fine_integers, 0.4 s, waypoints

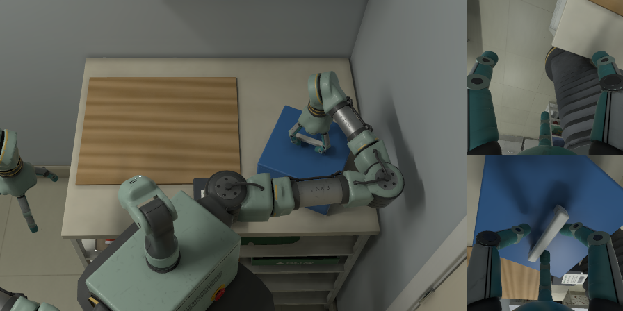R 50 -603 1009, 0 -1 -100, -30 95 -1, 51, tips 0 -34 147, 29 17 146, -29 17 146. L 449 56 1085, 0 0 -100, 0 -100 0, 142, tips 0 82 147, 71 -41 147, -71 -41 147. Base. Camera -339 267 2362, 32 -43 -84, -76 -65 4
4988,-60315,100873,-4731,31018,-115,5083,0,-3358,14657,2869,1655,14649,-2904,1679,14616,44894,5604,108509,-31398,-15,31,14210,0,8201,14657,7109,-4105,14653,-7108,-4105,14653,0,0,0

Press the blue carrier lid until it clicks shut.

4922,-60157,98761,-4764,31012,-96,5059,0,-3414,14652,2923,1699,14648,-2941,1685,14610,44827,5626,108536,-31408,-13,15,14210,0,8202,14656,7110,-4106,14652,-7109,-4106,14652,28,28,1
